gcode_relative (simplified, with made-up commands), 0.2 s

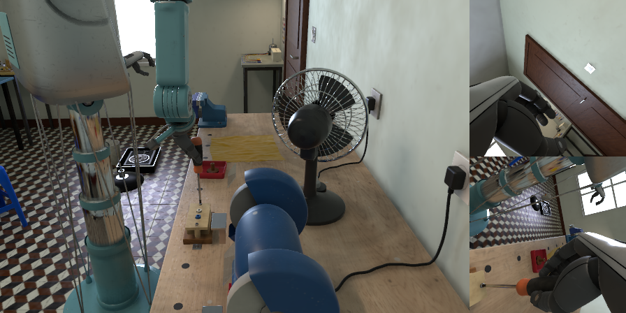R 112 -534 192, 46 -6 -89, 16 99 2, 22, tips 15 28 124, 20 64 125, 4 66 125. L 380 298 254, 71 25 -65, -64 -13 -75, 31, tips 15 -24 124, 21 -70 126, 4 -70 125. Base. Camera -321 -1303 577, 54 74 -41, 80 -59 -2

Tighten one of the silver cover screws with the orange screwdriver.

T1 G91 G1 X0.3 Y0.4 Z-2.1 A0.1 B-0.1 C-3.4 S7.4
T2 G91 G1 X0.0 Y0.0 Z0.0 A0.0 B0.0 C0.0 S30.9
